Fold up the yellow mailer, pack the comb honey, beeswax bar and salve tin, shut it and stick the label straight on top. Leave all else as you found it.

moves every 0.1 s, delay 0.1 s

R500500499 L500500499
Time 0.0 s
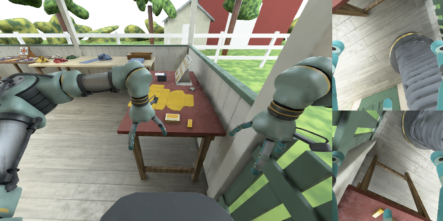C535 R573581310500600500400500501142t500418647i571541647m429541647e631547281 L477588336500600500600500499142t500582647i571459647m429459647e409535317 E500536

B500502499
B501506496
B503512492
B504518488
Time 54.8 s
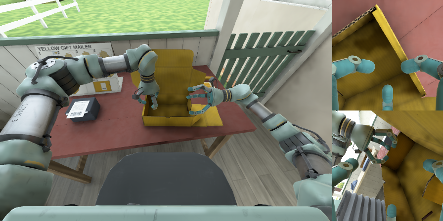C548 R531596356401514501514599499114t500440647i556539645m447541645e616593291 L480606358499600500400499503045t500531633i526485632m474485632e419547326 E500549

R520529499i498499501m501501500 L527533498
R510523499499500497500i499504501m501497501 L517547499t500500499
Ri500509500m501495501 L508557499
Ri500513500m502494501 L504567499
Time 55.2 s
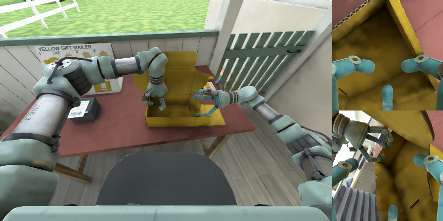C548 R539601356402518502518598503107t500440647i554520647m447543645e619592289 L489609359498600501400498502047t500533632i526485632m474485632e427549329 E500549

R501502504499500500500i500516499m502494501 L501503504499500499500i501499500m499499500
Ri500520499m500492501 Lt500495502
Ri501521499m499493501 L501501504t500494502
Ri503519498 Lt500496501
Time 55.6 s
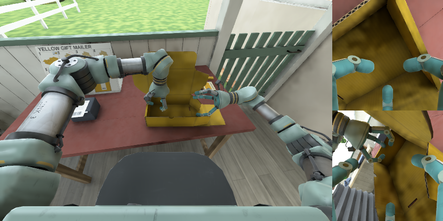C548 R539601356402518502518598504102t500440647i552521647m449535646e619592289 L489609359492600501400492502048t500533633i527484632m473484632e431547329 E500549

Ri504519498m500498500
Ri504520497 Lt500500501
R501504500t500505500i495509499m504497500 Lt500502501
R501497501t500513500i488500500m510494500
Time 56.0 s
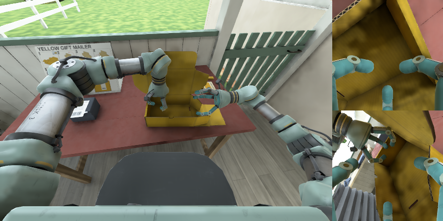C548 R539600356402518502518598505102t500440647i551525647m448530647e619591288 L489610359496600501400496502045t500529633i527484632m473484632e429548328 E500549

R501488501i488498500m510494500 L501499499t500503500
R501479501t500508500i494500500m510494500 L501492498500499498500
R501474501t500504500i496497500m504497500 L503486496500498496500t500503499
R504475500t500499500i500499500m501500500 L507486494500498496500t500501499
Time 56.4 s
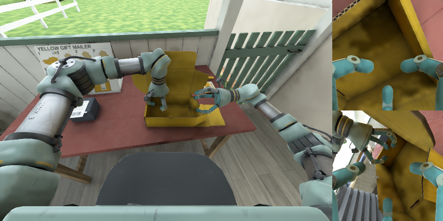C548 R538597356402519502519598503079t500453647i541524647m458524647e619590288 L489609358496600501400496502047t500531634i527484632m473484632e429548328 E500549

R509480498497501500500t500507499i490494499m509495499 L512491493500499496500
R520488497485506499500t500501500i499499500m501500500 L516496493499499497500
R529496495471511497500t500509499i489494498m511494498 L516502494499499497500
R536500495461514496500t500499500i503502500m498501500 L512520496
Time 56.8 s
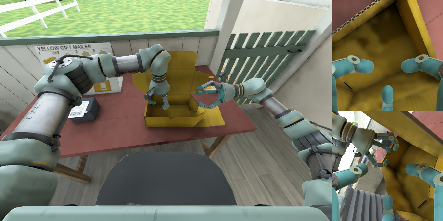C548 R541590356402519503519598498067t500457646i536520646m464521646e621586288 L492606357501600501400501500048t500532633i527484632m473484632e428548328 E500549

R537503494457516495500 L508539497
R535504495456516495500i505503501 L504551499
R530506495456517494500 L503552499
R521510495456517494500 L502546499
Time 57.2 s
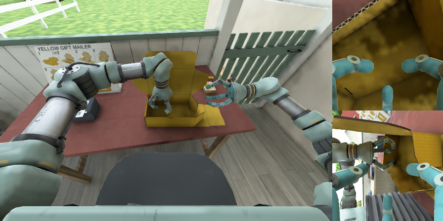C548 R552591355404527509520586452070t500457646i537522646m463521646e628580282 L495615356503600500400503499048t500532633i527484632m473484632e430555328 E500549

R512513495456518494500 L502537499
R505516495456518494500 L501523499501500500500
R501516495456518494500
R499518495456518494500
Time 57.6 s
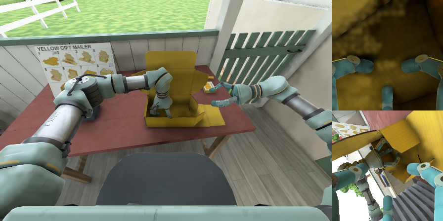C548 R557595354408538511511551414071t500456646i538522647m463522646e631575280 L496627356503600500400503499047t500532632i527484632m473484632e431563328 E500549

R499518496456519494500 Li500500501
R498519496456519493500
R498518497456519493500 Lt500500502i500500502m499500501
R498519497456518494500
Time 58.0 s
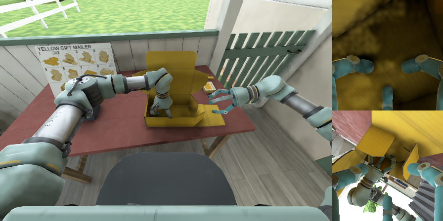C548 R557601352413549508493504400071t500456646i538522647m463522646e631572282 L496627356502600501400502499047t500532631i527484631m473484632e431563328 E500549

R498518497459517494500 L500507499t500500503
R499513498471512496500
Lm499500501
hold
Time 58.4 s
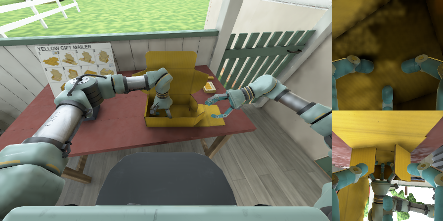C548 R556606351417556500474461412071t500456646i538522647m463522646e629571286 L496627356502600501400502500047t500532632i527484632m473484632e431563328 E500549

Lt500501503i501500502
Lm499500501
hold
R489500501501500502500e498499503 Li501500502
R471500502502500504500
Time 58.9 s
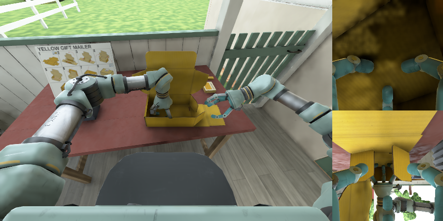C548 R556607351418557499472457414071t500456646i538522647m463522646e629571286 L496627356502600501400502500047t500531632i527484632m473484633e431563328 E500549

R461500506502500505500
R463500510 Lt500501503
R471500512
R475501512500501501500
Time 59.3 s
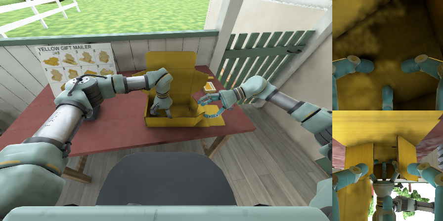C548 R546607353416554500473458413071t500456646i538522647m463522646e626573290 L496627356502600501400502499047t500531632i527484632m472484633e431563328 E500549

R475501510500503501500
R474501508500505500500 Lt500502503
R473500504500507500500
R473500500500508500500
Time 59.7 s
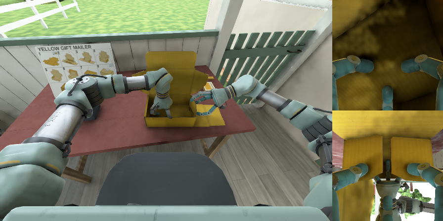C548 R537607356415553502472457414071t500456646i538522647m463522646e622575295 L496627356502600501400502499047t500531632i527484632m472484633e431563328 E500549

R474501498500510500500
R475501495500512500500
R481501495500510501500 Li502499502
Lt500501502
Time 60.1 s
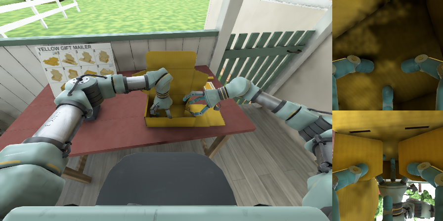C548 R529607357416554510463457418071t500456646i538522647m462522646e621576295 L496627356502600501400502499047t500531632i527484632m472484633e431563328 E500549

R507501499500500501500t500500501
R529501502500493500500i500501500
R544500503501488498500
R548498501503486496500 Lt500500502
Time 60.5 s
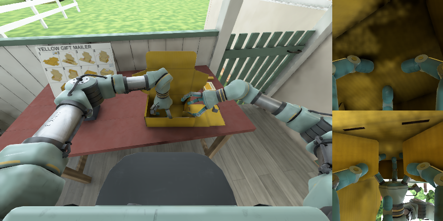C548 R529607356416553513461457419071t500456647i538521647m462522646e622576294 L496627356502600501400502499047t500531632i527484632m472484633e431563328 E500549

R543496499505485492500t500500499
R536496497507484488500
R531496496508484485500
R529496495509484484500
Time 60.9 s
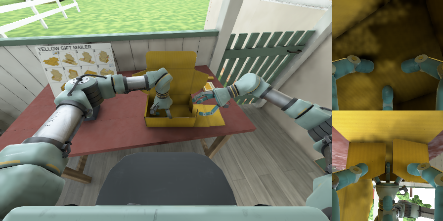C548 R543606356419559502472464411071t500456646i538522647m462522646e624571293 L496627356502600501400502499047t500531632i527484632m472484633e431563328 E500549

R523497496507488486500 Lm500499500
Lt500499502
R507500499502496496500
hold
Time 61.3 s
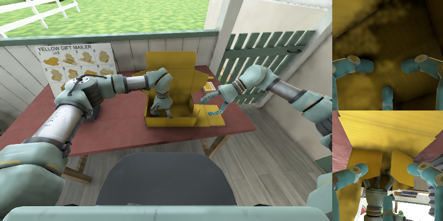C548 R551606354430571496480475405071t500456646i538522647m462522646e625565294 L496627356502600501400502499047t500531632i527484632m472484633e431563328 E500549

L501508499
hold
R499500499501500501500
R493498497508496504500 Lt500499502
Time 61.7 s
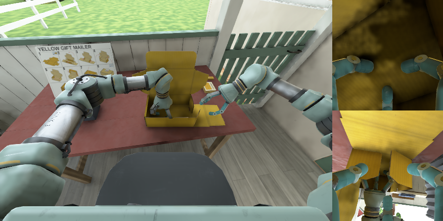C548 R551606354431572496482476405071t500456646i538522647m462522646e624565294 L496627356502600501400502499047t500531632i527484632m472484633e431563328 E500549

R486497494515492507500 Li503500502
R481495493521489510500
R480495492523488511500 Lm499500500
R480494492524488511500
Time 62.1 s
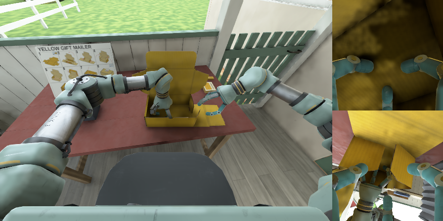C548 R546604352426567501491491401071t500456646i538522647m462522646e626567292 L496627356502600501400502499047t500531632i528484632m473484633e431563328 E500549

R479495493522488510500 Lm499501501
R475496500516491507500 Lm500501500
R472498506510494504500
R468499508507495502500
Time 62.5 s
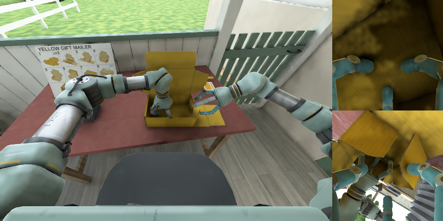C548 R539602351419558505503513401071t500456646i538522647m462522646e626571290 L496627357502600501400502499047t500531632i528484632m472484633e431563328 E500549

R467500505506495501500
R468500498508493500500
R471500492510490500500 Lt500499502
R476500488512487500500i500499500
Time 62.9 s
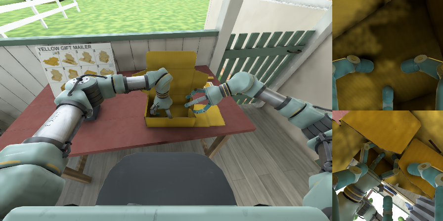C548 R528602352418557504510521403071t500456646i538522647m462522646e622573295 L496627356502600501400502499047t500531632i528484632m472484633e431563328 E500549

R480500485513484500500
R484500483514483500500
R486500481515482500500i499500500
R488500479515482501500
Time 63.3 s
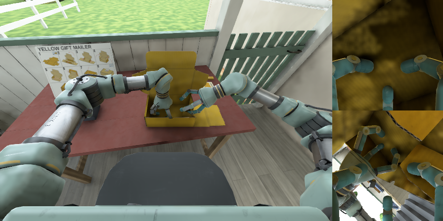C548 R521602347418557499526535410071t500456646i539521647m462522646e619574298 L496627356502600501400502499047t500530632i528484632m472484633e431563328 E500549

R490501478515482501500
R492501477515482502500
R494501477514483502500
R497501478511487502500i498501500 Li502500503
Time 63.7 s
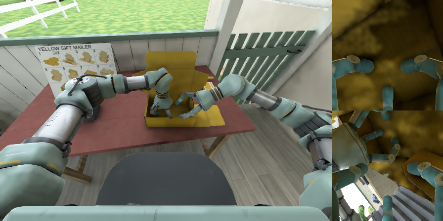C548 R518602340419557492543550425071t500456646i539521647m462522646e618575299 L496627356502600501400502499047t500530632i528484632m472484633e431563328 E500549

R499501481508491501500
R500501487504495501500
R501501495500499500500
R502501509494506500500
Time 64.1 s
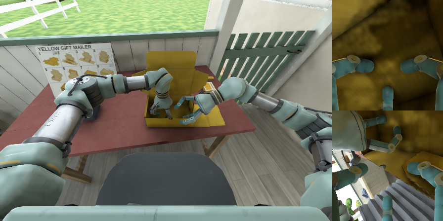C548 R517602334419558489549557434072t500456646i540521646m462522646e619576297 L496627356502600501400502499047t500530632i528484633m472484633e431563328 E500549

R504500520489512499500i496502500
R506500527485517499500i497503500 Lt500500502
R509500528484519499500i498502500
R512500527484520499500
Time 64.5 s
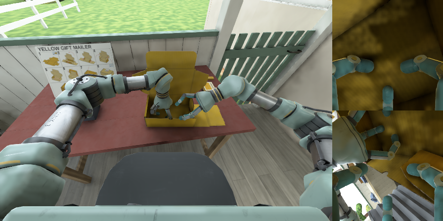C548 R518602340418557493541548422071t500456646i537522647m462522646e619576298 L496627356502600501400502499046t500530632i528484633m472484633e431563328 E500549

R514500525484520499500
R518501523484520500500i500501500 Lt500501502
R521501520484519500500i501500500 Li503499502
R526502517484518501500i501499500e509492493
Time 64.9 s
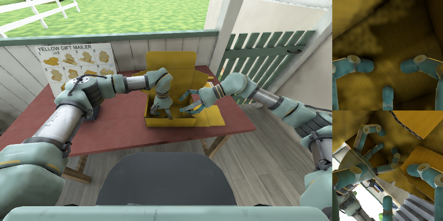C548 R522602349418557501522532408071t500456646i536523647m462522646e619575298 L496627356502600501400502499046t500530632i528484633m472484633e431563328 E500549

R531502512486515500500e512492489
R538502505489511500500i501499500
R543502499492507499500
R540502498496504494500
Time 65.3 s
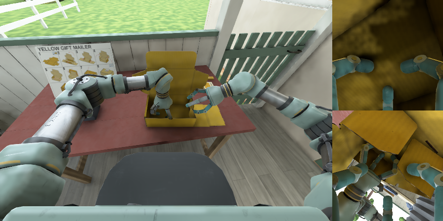C548 R533602352418558505507518402071t500456646i537522647m462522646e622573294 L496627356502600501400502499047t500530632i528484632m472484633e431563328 E500549

R534502501498502489500
R528502504500500485500 Lt500501502
R525502505500500483500
R525503505501499482500 Lt500502502
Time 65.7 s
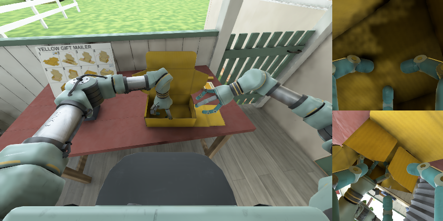C548 R544603353426567506506515401071t500456646i538522647m462522646e626569291 L496627356502600501400502499047t500530632i528484632m472484633e431563328 E500549

R523503505501499483500 Lm501499500
R517502504500500488500
hold
hold
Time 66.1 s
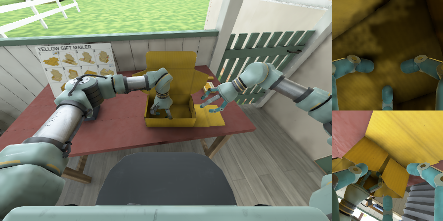C548 R550604354438578506509514401071t500456646i538522647m462522646e626563292 L496627356502600501400502499046t500530632i528485632m473484632e431563328 E500549

Li502498502
hold
Rt500501499i500500499m500500499
R508506500501499496500t500507493i492496489m508495489 Li502498503
R520513501501499490500t500511489i490494486m510494486
